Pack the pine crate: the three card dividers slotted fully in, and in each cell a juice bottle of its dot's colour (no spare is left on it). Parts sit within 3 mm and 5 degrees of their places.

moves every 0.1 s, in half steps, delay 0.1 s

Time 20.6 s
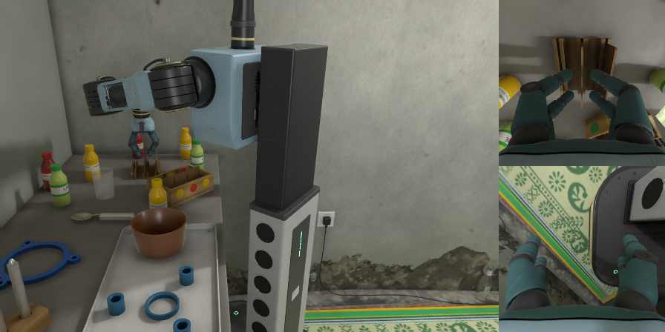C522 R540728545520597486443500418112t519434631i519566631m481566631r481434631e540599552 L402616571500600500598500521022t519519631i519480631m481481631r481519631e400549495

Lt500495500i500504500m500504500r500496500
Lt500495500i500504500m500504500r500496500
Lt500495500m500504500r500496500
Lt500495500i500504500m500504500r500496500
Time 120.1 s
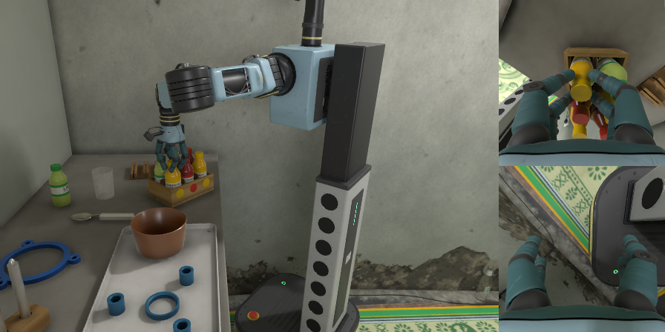C522 R593728591520597486442500418112t519434631i519566631m481566631r481434631e593599598 L438605516500600500423500564018t519517631i519483631m481484631r481516631e464532447

Lt500495500i500504500m500505500r500495500
hold
Lt500495500i500504500m500505500
Lt500495500i500504500m500505500r500495500
Lt500495500i500504500m500505500r500495500
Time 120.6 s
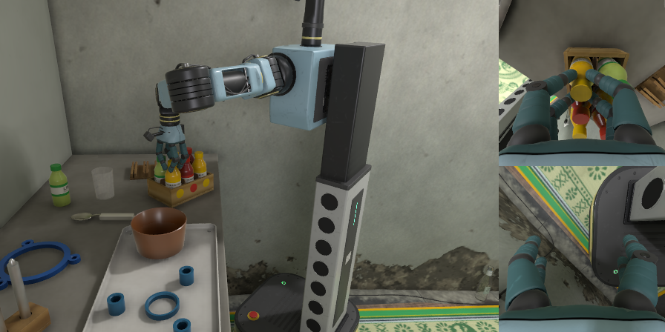C522 R593728591520597486442500418112t519434631i519566631m481566631r481434631e593599598 L438605516500600500423500564010t519512631i519486631m481488631r481512631e465532447

Lt500495500i500504500m500505500r500495500
Lt500495500i500504500m500505500r500495500
Lt500498499i500501500m500503499r500499500
Lt500495497i500506497m500507496r500495497
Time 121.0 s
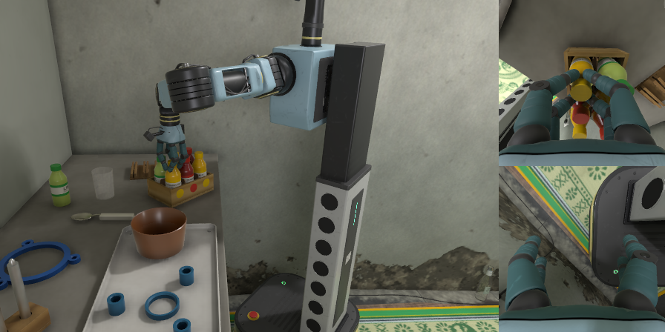C522 R593728591520597486442500418112t519434631i519566631m481566631r481434631e593599598 L439605516500600500423500564003t519508632i519489631m481491632r481508631e465532447

Lt499492496i500511495m500512494r500490495
L500498500t499491495i500513494m500514493r500488494
L498492499t499491496
L499488497r500490495
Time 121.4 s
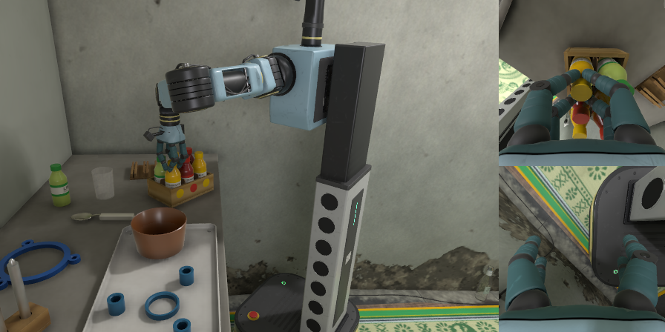C522 R593728591520597486442500418112t519434631i519566631m481566631r481434631e593599598 L438604516500600500423500564001t519507631i519490631m481493631r481506630e465532446

L499486497t499495498i500508497m500509496r500494497
Li500506497m500508496r500495497
hold
hold
